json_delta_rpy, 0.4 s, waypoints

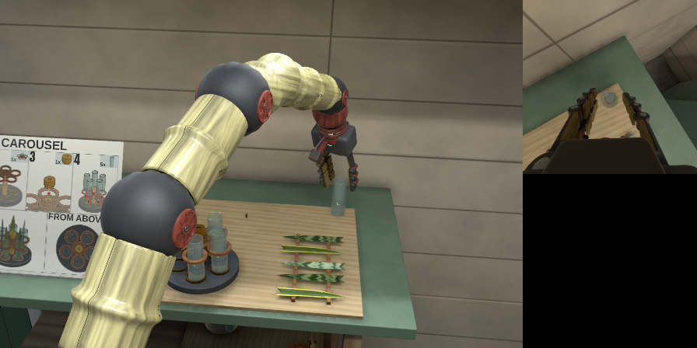R 643 -613 971, 24 -29 -93, -77 -64 0, 53. Camera -454 -66 1665, 83 -26 -49, -29 -96 1

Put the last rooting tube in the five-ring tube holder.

{"arm": {"position": {"x": -0.5, "y": 0.6, "z": -0.1}, "rotation": {"roll": 0.0, "pitch": -0.1, "yaw": 0.0}, "grip": 0.10}}
